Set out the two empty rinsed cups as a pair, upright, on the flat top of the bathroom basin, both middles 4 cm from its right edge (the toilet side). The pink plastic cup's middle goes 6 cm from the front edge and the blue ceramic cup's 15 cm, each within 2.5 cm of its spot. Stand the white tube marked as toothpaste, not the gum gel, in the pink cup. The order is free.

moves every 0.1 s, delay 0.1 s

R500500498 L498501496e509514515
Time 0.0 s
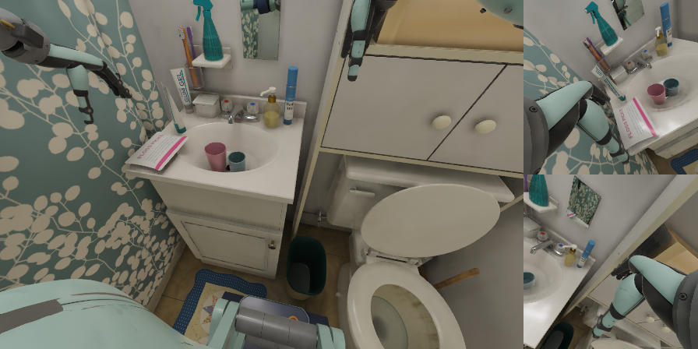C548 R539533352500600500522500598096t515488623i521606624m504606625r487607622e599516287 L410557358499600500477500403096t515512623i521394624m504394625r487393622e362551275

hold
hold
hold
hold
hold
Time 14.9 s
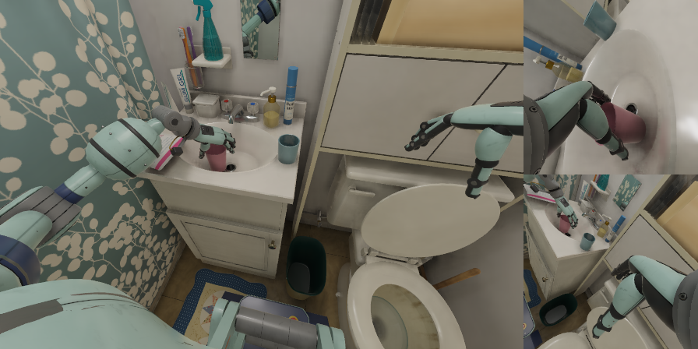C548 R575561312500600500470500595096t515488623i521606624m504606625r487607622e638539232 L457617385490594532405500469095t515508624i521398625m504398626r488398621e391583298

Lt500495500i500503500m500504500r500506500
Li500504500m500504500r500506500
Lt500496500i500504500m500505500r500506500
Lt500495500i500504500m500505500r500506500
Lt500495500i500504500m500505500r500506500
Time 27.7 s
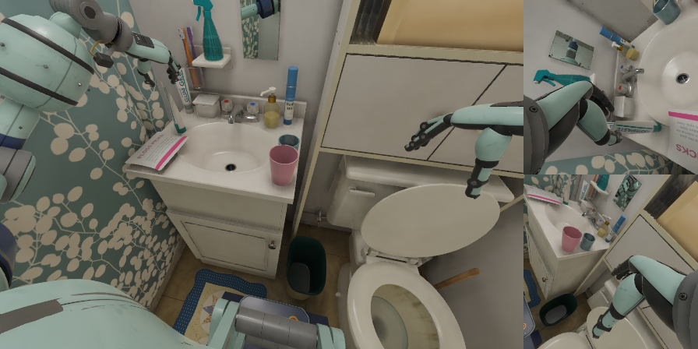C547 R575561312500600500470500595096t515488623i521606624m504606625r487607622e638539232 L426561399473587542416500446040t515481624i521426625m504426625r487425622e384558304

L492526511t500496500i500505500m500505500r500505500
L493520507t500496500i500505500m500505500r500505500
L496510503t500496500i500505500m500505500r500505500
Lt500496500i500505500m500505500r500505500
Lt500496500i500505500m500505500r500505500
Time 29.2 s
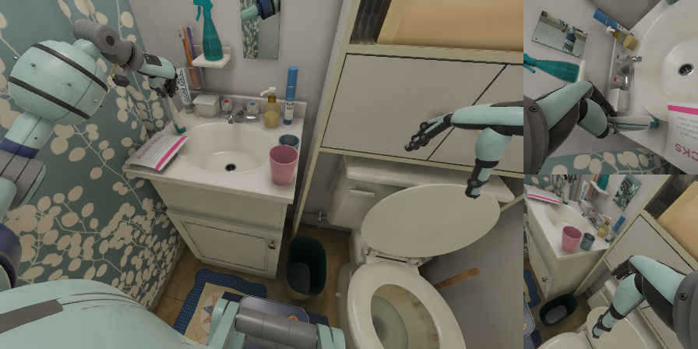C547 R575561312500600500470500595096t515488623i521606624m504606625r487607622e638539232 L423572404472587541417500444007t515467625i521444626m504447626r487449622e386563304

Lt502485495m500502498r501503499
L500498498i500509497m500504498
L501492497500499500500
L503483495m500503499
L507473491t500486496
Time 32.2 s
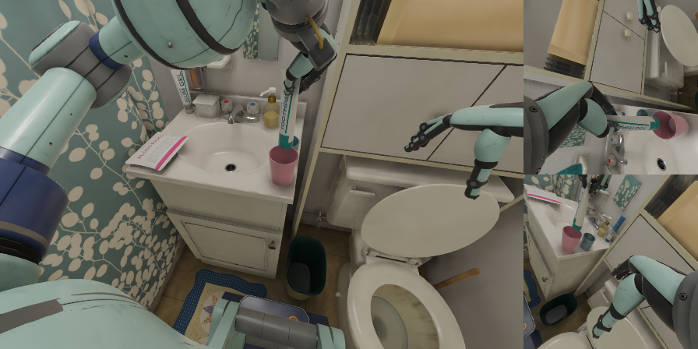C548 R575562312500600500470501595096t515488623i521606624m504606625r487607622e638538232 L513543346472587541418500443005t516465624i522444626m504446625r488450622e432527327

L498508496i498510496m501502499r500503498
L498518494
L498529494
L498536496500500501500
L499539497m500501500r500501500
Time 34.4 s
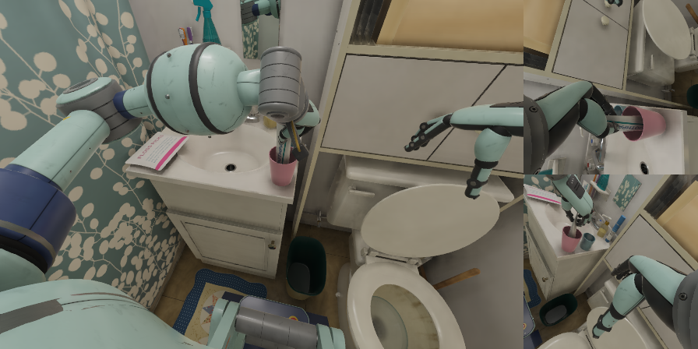C548 R575562312500600500470500595096t515488623i521606624m504606625r487607622e638538232 L512572345472587541417500444008t516467624i520443626m504445626r487450622e428545327

L500498498t500501500i500499500
L500489498t500503500i500497500m500497500r500497500e502493500
Re498505510 L500477498t500507500i500493500m500492500r500492500
L499463497t500509500i500491500m500489500r501489499
L496457494t500510500i500489500m500487500r501486500
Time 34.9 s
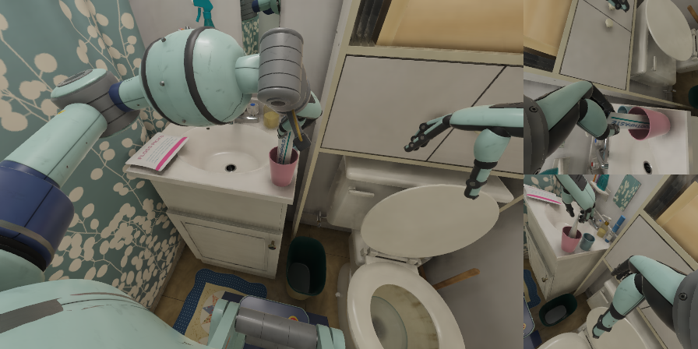C548 R575562312500600500470500595096t515488623i521606624m504606625r487607622e638538232 L512565345472587541417500444017t515471624i520437626m504439625r487444622e428541327

L485457486t500510500i501489500m500488500r500484500
L473467477t500511500i501489500m500488500r500488500e479475494
L466476472t500512500i501489500m500489500r500487500e469475491
L466483471t500512500i500489500m500489500r500487500e468476488
L473489476t500512500i500489500m500489500r500486500e472483489
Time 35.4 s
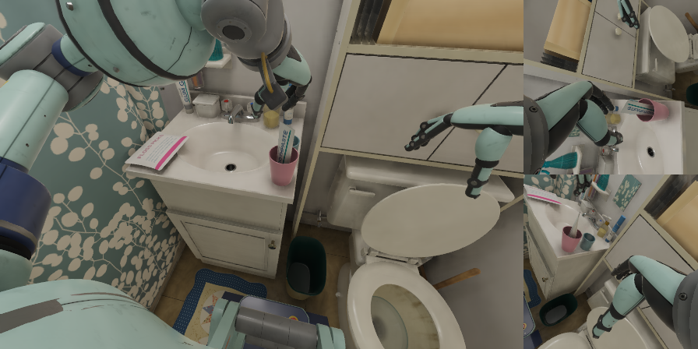C547 R575561312500600500470500595096t515488623i521606624m504606625r487607622e638539232 L500548335472586542417500444052t515487625i521420626m504421626r488423622e421527325

L481493483t500508500m500492500r500490500e479492492
L491497491t500503500e491501497
L497498497e497502499
Le499505501
L500499498
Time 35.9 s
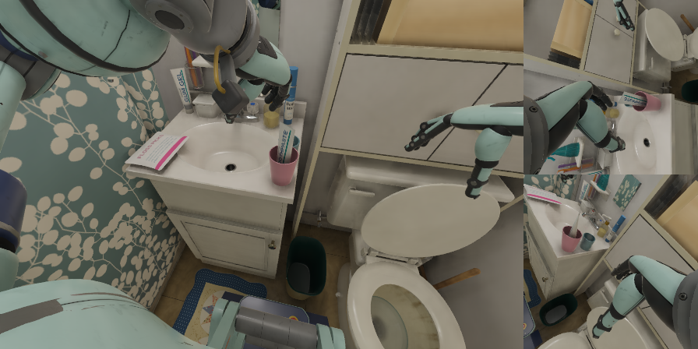C548 R575561312500600500470501595096t515488623i521606624m504606625r487607622e638539232 L493545330472587541417500444069t515496625i521411626m504411626r488410622e412521321

hold
hold
hold
hold
hold
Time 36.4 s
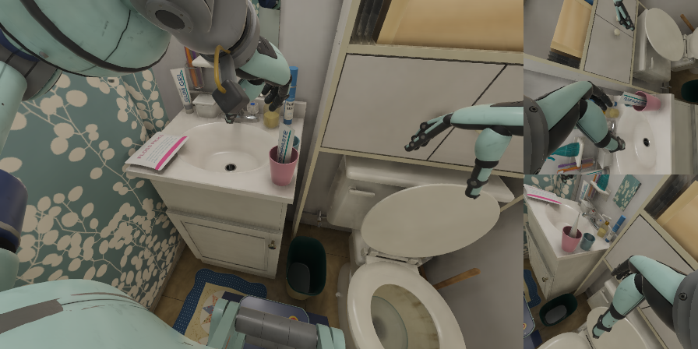C548 R575561312500600500470500595096t515488623i521606624m504606625r487607622e638539232 L493545330472587541417500444069t515496625i521411626m504411626r488410622e412521321

hold
hold
hold
hold
hold
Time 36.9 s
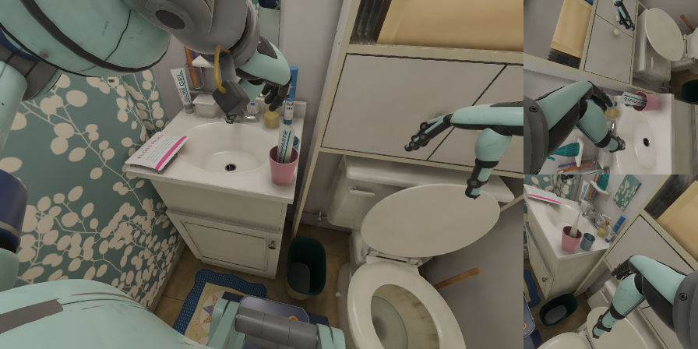C548 R575561312500600500470500595096t515488623i521606624m504606625r487607622e638539232 L493545330472587541417500444069t515496625i521411626m504411626r488410622e412521321

done
